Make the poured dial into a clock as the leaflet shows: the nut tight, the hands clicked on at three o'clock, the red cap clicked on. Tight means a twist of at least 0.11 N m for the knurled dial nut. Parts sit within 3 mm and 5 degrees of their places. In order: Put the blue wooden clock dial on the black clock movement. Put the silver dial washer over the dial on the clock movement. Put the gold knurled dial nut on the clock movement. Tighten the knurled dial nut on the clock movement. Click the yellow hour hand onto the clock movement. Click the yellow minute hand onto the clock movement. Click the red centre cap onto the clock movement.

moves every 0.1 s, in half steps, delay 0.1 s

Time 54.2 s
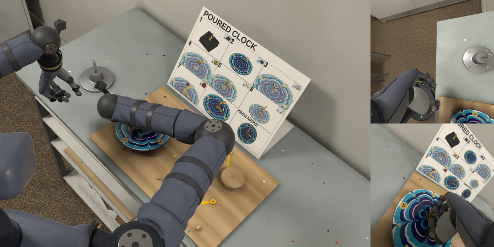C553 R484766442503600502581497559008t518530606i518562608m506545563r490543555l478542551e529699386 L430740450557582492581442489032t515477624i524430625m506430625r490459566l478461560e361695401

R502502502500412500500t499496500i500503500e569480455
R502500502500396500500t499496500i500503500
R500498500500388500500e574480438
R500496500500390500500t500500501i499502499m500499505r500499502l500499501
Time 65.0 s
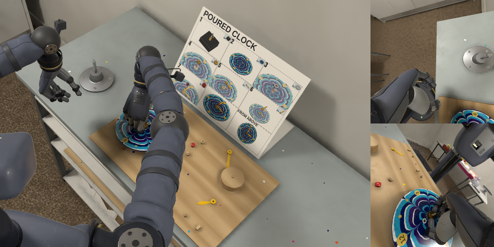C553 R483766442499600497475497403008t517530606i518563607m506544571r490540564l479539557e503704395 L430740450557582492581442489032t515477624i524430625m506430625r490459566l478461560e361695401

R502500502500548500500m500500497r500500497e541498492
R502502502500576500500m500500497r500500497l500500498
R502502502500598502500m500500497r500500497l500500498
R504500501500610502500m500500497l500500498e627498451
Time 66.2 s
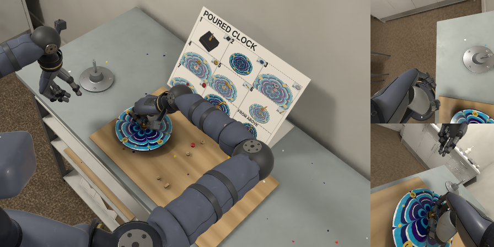C553 R484767443498600501415497553008t517531606i518563608m507545563r490542556l478541551e549696371 L430740450557582492581442489032t515477624i524430625m506430625r490459566l478461560e361695401

R500500498500550502500
R500500498498548500500e500472498
R498500498498548500500e502500498
R499500496500556500500e505524495
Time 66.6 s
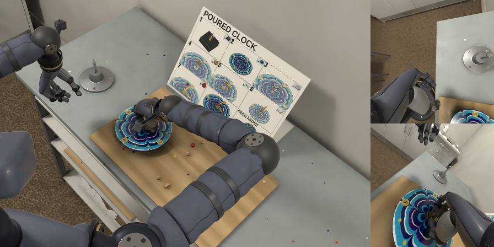C553 R485767443498600502441497580008t517531606i518563608m507545563r490543556l478541551e551687369 L430740450557582492581442489032t515477624i524430625m506430625r490459566l478461560e361695401

R500500498500566500500
R500500498500574500500
R500500498500588500500
R500500500500602500500e454520546
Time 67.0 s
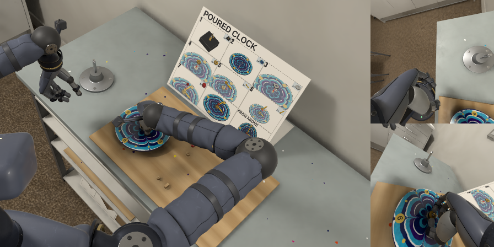C553 R485767442499600503487497599008t517531606i518563608m507545563r490543556l478541551e550692370 L430740450557582492581442489032t515477624i524430625m506430625r490459566l478461560e361695401

R500500500500610500500
R498500500500612498500
R498500498500602498500e423518557
R500500498500586498500
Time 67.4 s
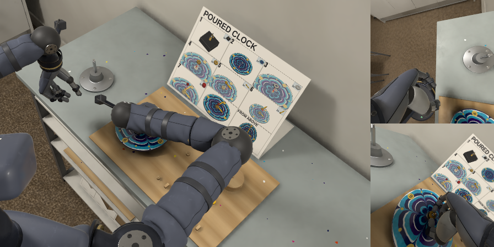C553 R484767442501600503567497574008t517531606i518563608m507545563r490543556l478541551e535698383 L430739450557582492581442489032t515477624i524430625m506430625r490459566l478461560e361695401

R500500498498556498500
hold
hold
Rt502504498i501495498
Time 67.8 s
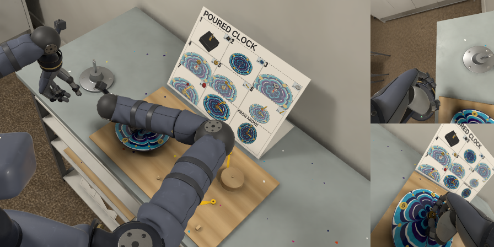C553 R484767442502600502583497556008t517531606i518563608m507545563r490543556l478541551e529699386 L430740450557582492581442489032t515477624i524430625m506430625r490459566l478461560e361695401

R500500500500494498500t500502499i500498499
R502500502500468500500t499500500i500501500
R502500502500436500500t500498500i500502500e547484472
R502500502500412500500t500496501i500503500
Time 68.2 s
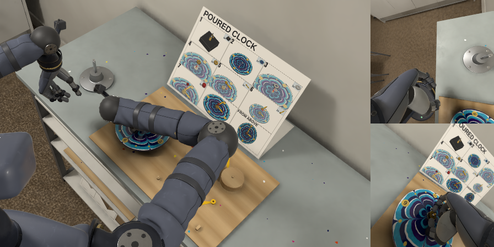C553 R484767442502600503573496568009t517530607i518564608m507545563r490543556l478541551e531699385 L430740450557582492581442489032t515477624i524430625m506430625r490459566l478461560e361695401

R502500502500396500500t500496500e575478444
R502500500500390500500t499497500
R500500500500390500500t500499500i500501500m500499504r500500503l500500502
R498500500500406502500m500499507r500499504l500499503e537472461 Le500498500
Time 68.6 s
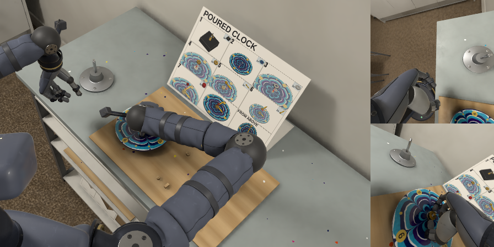C553 R485767442501600503506497600015t516526607i518567608m507545563r490543556l478541551e546695375 L430740450557582492581442489032t515477624i524430625m506430625r490459566l478461560e361695401

R500498502500424502500m500499507r500498507l501498506
R500498500500432502500m500500506
R500500500500438502500m500500504r500500503l500500503
R500498502500446502500r500500502l500500502
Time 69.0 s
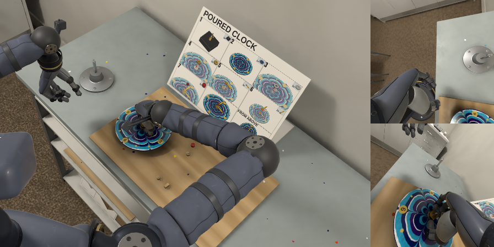C553 R484767442499600503451497587014t517526607i518567608m507543572r490541563l479539557e551689369 L430740450557582492581442489032t515477624i524430625m506430625r490459566l478461560e361695401

R499498504500452500500r500500502
R498500502502452500500m500500501
R498500500500448500500r500500501l501500501
R500500500500438500500
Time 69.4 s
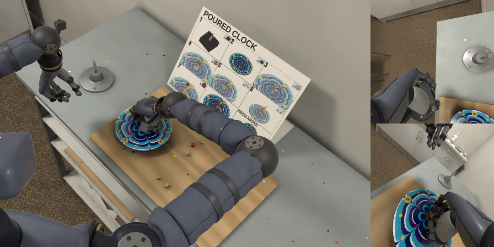C553 R484767443498600502423497564014t517526607i518567608m507543574r490541565l478539559e551690369 L430740450557582492581442489032t515477624i524430625m506430625r490459566l478461560e361695401

R498500500500430500500
R498500500500422500500
R496498501500408500500
R496500499500396500500
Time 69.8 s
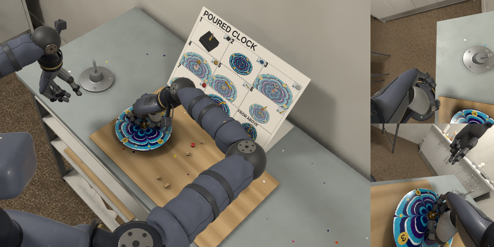C553 R484767443497600500401497515015t517526607i518567608m507543574r490541566l479539559e547700373 L430740450557582492581442489032t515477624i524430625m506430625r490459566l478461560e361695401

R496500499500390500500e399512574
R498500500500388498500
R498500500500388498500
R497500496500392498500
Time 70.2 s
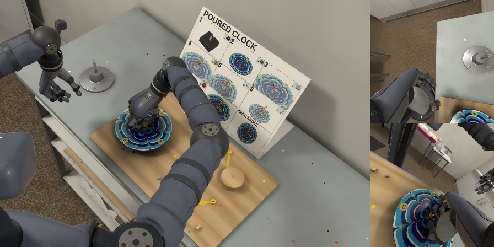C553 R483767443496600498421496439015t517526607i518567608m507543574r490541566l479539559e527704387 L430740450557582492581442489032t515477624i524430625m506430625r490459566l478461560e361695401

R499498496501404496500
R502498500501422496500e414488521
R502498500499456496500
hold
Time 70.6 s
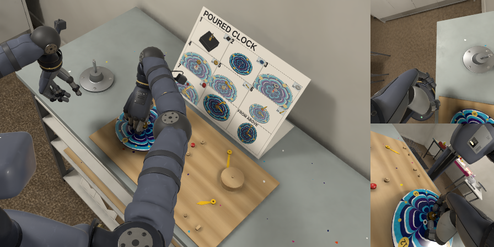C553 R483767442497600496473496404015t517526607i518567608m507543574r490541566l479539559e505704395 L430740450557582492581442489032t515477624i524430625m506430625r490459566l478461560e361695401

R502500502501498496500
hold
Rt501506500i500495500
hold
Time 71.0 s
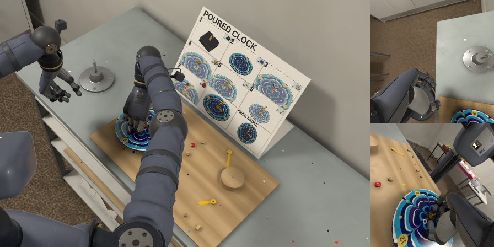C553 R483767442499600497475496403014t517526607i518567608m507543574r490541566l479539559e502703395 L430740450557582492581442489032t515477624i524430625m506430625r490459566l478461560e361695401

Ri500495500
Rt500498499i500499499
Rt500501498i501497498m500500499r500500499l500500499
Rt500504497i501495497m500500497r500500497l500500497
R502500500500508500500i501494497
R502502502500534500500t501506498i501493498m500500497r500500497l501500497
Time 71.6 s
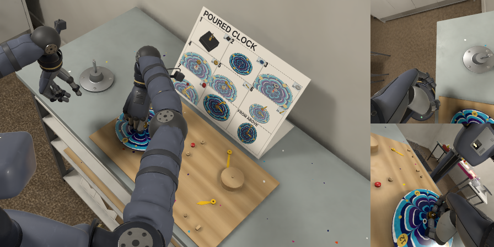C553 R483767442499600497475497403008t517530606i518563607m507544572r490541564l479539557e502703395 L430740450557582492581442489032t515477624i524430625m506430625r490459566l478461560e361695401

R502504502500566502500m500500497r500500497
R502502502500592502500m500500497l501501498
R504502501500606502500m500500497r500500497l500500498e625500457
R504502501500610502500m500500497l500500498
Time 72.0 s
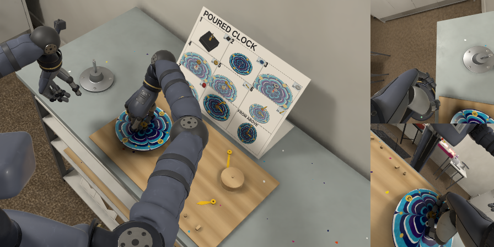C553 R483767443498600498430497429007t517531606i518562608m507544568r490541560l479540554e515705392 L430740450557582492581442489032t515477624i524430625m506430625r490459566l478461560e361695401

R504500501500612502500
R504500501500612502500m500500497r500501498l500501498e609488425
R504500499500610502500
R502500498502596502500e569468440
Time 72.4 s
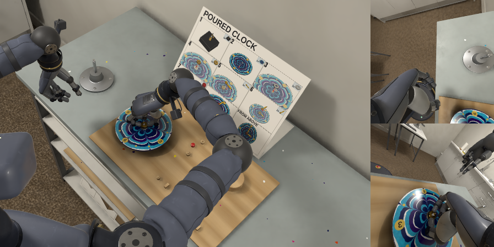C553 R484767443498600500400498503007t518531606i518562608m507544565r490541558l479540552e540703379 L430739450557582492581442489032t515477624i524430625m506430625r490459566l478461560e361695401

R502500498502582502500i501493497m500501498r500501499l500501499e543456462
R502502500500572502500
R500500500500562502500e511448489 Le500500500
R500500498500554502500r500501499
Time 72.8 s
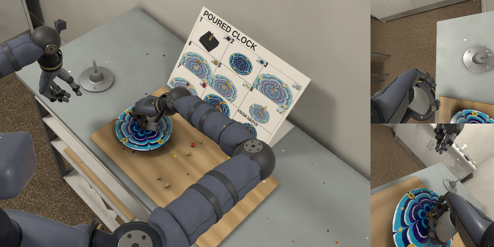C553 R484767443498600502419497558008t518531606i518562608m507545563r490542557l478542551e550695370 L430740450557582492581442489032t515477624i524430625m506430625r490459566l478461560e361695401

R500500498500548500500e500462498
R500500498500548500500e503492496
R500502498500554500500t500503499i501494497e505520495
R500502498500564500500
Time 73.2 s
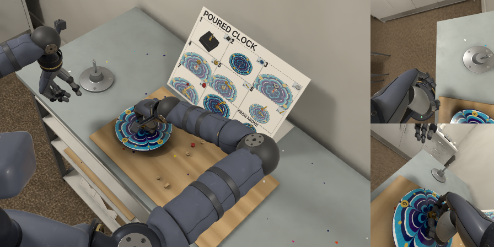C553 R484767443498600503445497584008t518531606i518562608m507545563r490543556l478542551e551688369 L430740450557582492581442489032t515477624i524430625m506430625r490459566l478461560e361695401

R500500500500570500500t500504499i501493497
R500500500500580500500t501504498
R500500500500596500500
R500500498500608500500e443522554
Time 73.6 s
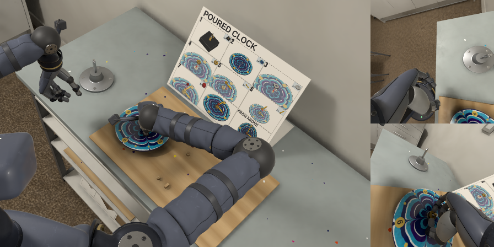C553 R485767442499600503497497600008t517531606i518562608m507545563r490543556l478542551e550693371 L430740450557582492581442489032t515477624i524430625m506430625r490459566l478461560e361695401

R500500498500612498500
R500500500500606498500e421514561
R500500498498594498500
R500500498498570498500
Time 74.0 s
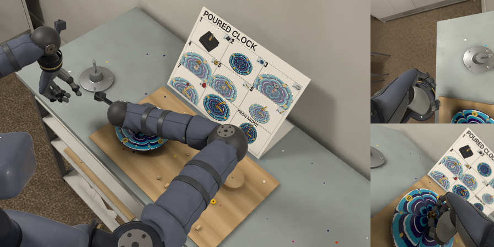C553 R485767442501600503568497573008t517531606i518562608m507545563r490543556l478542551e536698382 L430740450557582492581442489032t515477624i524430625m506430625r490459566l478461560e361695401

R500500500498534498500
R500500500498510498500
hold
hold
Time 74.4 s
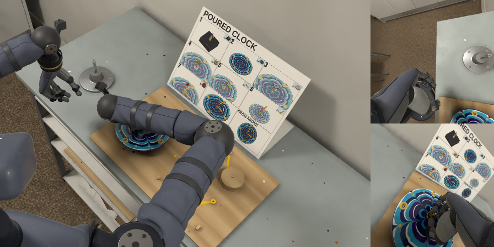C553 R484767442503600503583496555008t517531606i518562608m507545563r490543556l478542551e529700386 L430740450557582492581442489032t515477624i524430625m506430625r490459566l478461560e361695401

Rt501502499i501496498
R502500500500494500500t500501500i500499500
R502500502500466500500t500499500i500501500
R502502502500436500500t500497500i500502500e547484472
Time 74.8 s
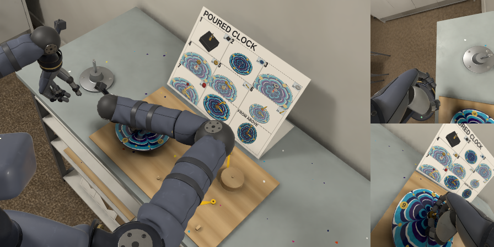C553 R484767442503600503580496559008t517531607i518563608m507545563r490543556l478542551e530700386 L430740450557582492581442489032t515477624i524430625m506430625r490459566l478461560e361695401

R502502502500412500500t500496501i500503500
R502500502498396500500t500496501i500503500
R502500500498390500500t499498500e571480440
R500500500500392500500t500500499i500502500m500499505r500498503l500499501
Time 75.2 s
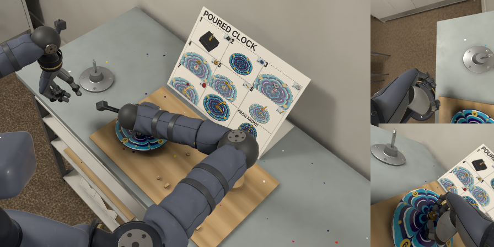C553 R485767443501600503526497596015t517526607i518566608m507545563r490543556l478542551e542697378 L430740450557582492581442489032t515477624i524430625m506430625r490459566l478461560e361695401

R498500498502406502500m500499506r500498506l501498505e539472461 Le500502500
R498500500500422502500m500500506r500498506l500499504
R500498502500432502500i500500499m500500506r500500503l500499503
R500498502500438502500m500500505r500500502l500500502
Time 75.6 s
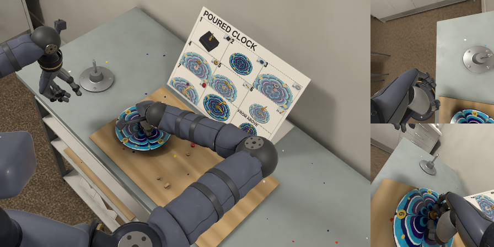C553 R484767443500600503462498592015t517526606i518568608m507544569r490540562l478540555e550691370 L430740450557582492581442489032t515477624i524430625m506430625r490459566l478461560e361695401

R500498502500446502500r500500502
R498498502500450502500m500500502l500500502
R498498502502452500500r500500502e502534500
R500500500500448500500r500500502l500500502
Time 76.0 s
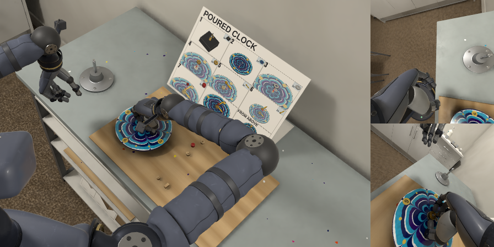C553 R484767443498600502429497570014t517526606i518568607m507544574r490540564l478540557e550689369 L430740450557582492581442489032t515477624i524430625m506430625r490459566l478461560e361695401

R500502500500440500500
R498500500500430500500l501500501
R496500499500422500500l501499501
R496500501500408500500e444530548
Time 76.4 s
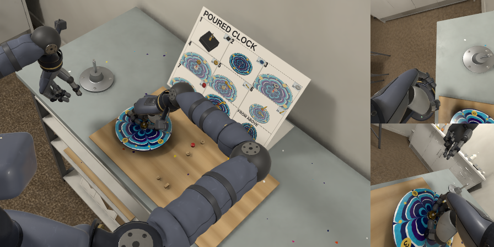C553 R484767443497600501405497531014t517526606i518568607m507544574r490540566l479540559e549699371 L430740450557582492581442489032t515477624i524430625m506430625r490459566l478461560e361696401

R498500500500396500500
R496500501500390500500e399512572
R496500499500388498500
R498500498500388498500
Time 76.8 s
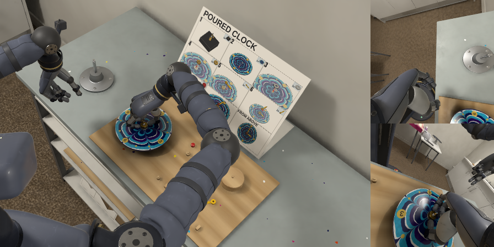C553 R483767443496600499410496457014t517526606i518568607m507544574r490540566l479539559e533704383 L430740450557582492581443489032t515477624i524430625m506430625r490459566l478461560e361696401

R500500498500392498500
R500500498501404496500
R500496498501422496500e416488523
R502496500499456496500
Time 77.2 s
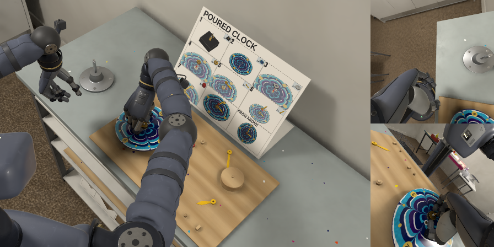C553 R483767442497600497463496407014t517526606i518568607m507544574r490540566l479539559e508705394 L430740450557582492581442489032t515477624i524430625m506430625r490459566l478461560e361696401

hold
hold
R502502500502498498500
hold
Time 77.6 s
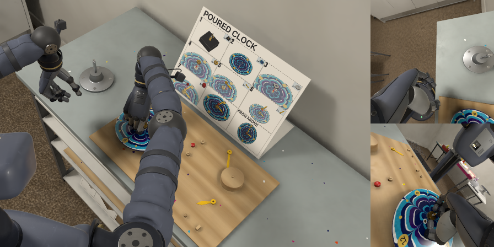C553 R483767442498600496475496403014t517526606i518568607m507544574r490540566l479539559e502704395 L430740450557582492581442489032t515477624i524430625m506430625r490459566l478461560e361696401

hold
Rt500505500i500495500
hold
Ri500495500
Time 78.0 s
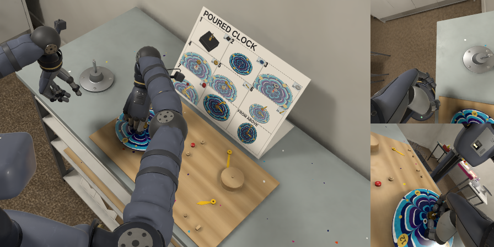C553 R483767442499600497476497403011t517529607i518565608m507544574r490540566l479539559e502704395 L430740450557582492581442489032t515477624i524430625m506430625r490459566l478461560e361696401

Rt500498500i500499500
Rt500500499i500498499m500500499
Rt501503498i501496498m500500497r500500497l500500498
R500500502500508500500t501505497i501494497l501500497
R500500502500536500500i501495498m500500497r500500497
R502500502500566500500t500505499i501494498m500500497r500500497l501501497
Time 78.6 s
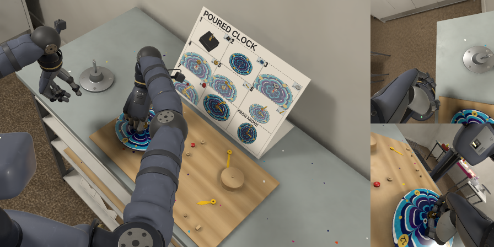C553 R483767442499600497470497405008t518530605i518563607m507544571r490540563l479539557e502704395 L430740450557582492581442489032t515477624i524430625m506430625r490459566l478461560e361696401

R504500501500590500500m500500497e603500468
R504500501500606502500i501493498m500500497r500500497l500500498
R502498502500612502500m500500497r499500497l500500498e631498438
R502498502500612502500m500500497l500500498
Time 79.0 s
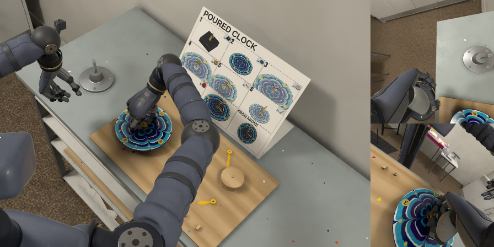C553 R483767443498600498417497445007t517531606i518563608m507544567r491540560l479539554e522704389 L430740450557582492581442489032t515477624i524430625m506430625r490459566l478461560e361695401

R504500499500612502500m500500497r500501498l500501498e611486425
R504500499501610504500
R502498500502596502500t501505498i501494497m500501498r500501498l500501499e567470443
R502500500502582502500e542454464
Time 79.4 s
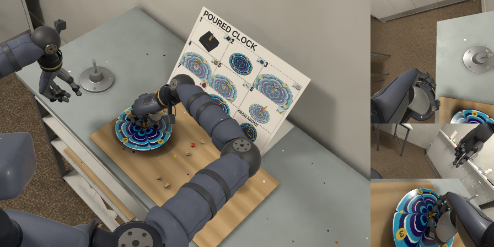C553 R484767443497600500402497522007t517531606i518562608m507544564r490541558l479540552e544702375 L430740450557582492581442489032t515477624i524430625m506430625r490459566l478461560e361696401

R502500500502574502500
R502498498500562502500r499502499l500501499
R500498498500552502500
R500500498500548502500
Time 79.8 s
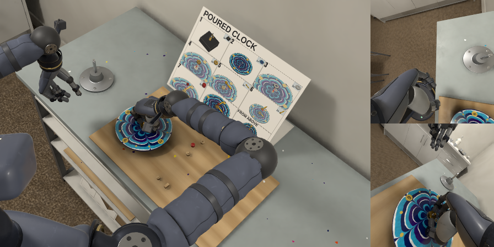C553 R484767443498600502425497566008t517531606i518562608m507545563r490542556l478541551e551692369 L430740450557582492581442489032t515477624i524430625m506430625r490459566l478461560e361696401

R500500498500548500500e502490498
R499500496498554500500e509524493
R500500498500564500500
R500500500500570500500
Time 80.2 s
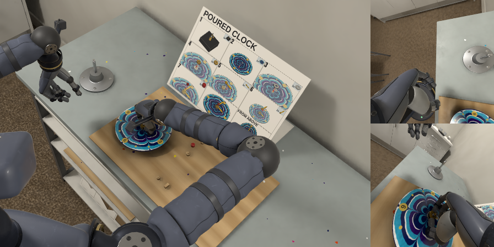C553 R484767442498600502455497589008t517531606i518562608m507545563r490543556l478542551e551690369 L430740450557582492581442489032t515477624i524430625m506430625r490459566l478461560e361695401

R500498500500580500500
R500500500500596500500e465522537
R500500500502608498500
R500498498500612498500e428520562
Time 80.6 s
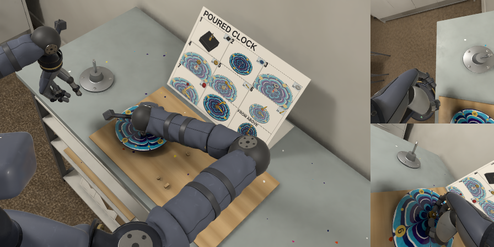C553 R485767442500600503517497599008t517531606i518562608m507545563r490543556l478542551e547695373 L430740450557582492581442489032t515477624i524430625m506430625r490459566l478461560e361695401

R500498498500606498500
R500500498500594498500e426516550
R500500498498570498500
R500500498498536498500
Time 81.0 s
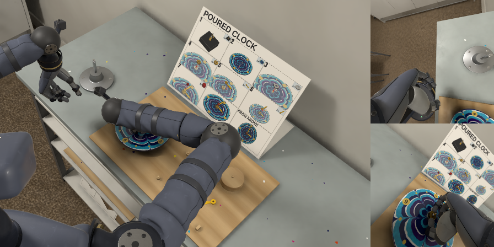C553 R484767442502600503578496563008t517531606i518562608m507545563r490543556l478542551e533699384 L430740450557582492581442489032t515477624i524430625m506430625r490459566l478461560e361695401

hold
hold
hold
Rt501503499i501497499
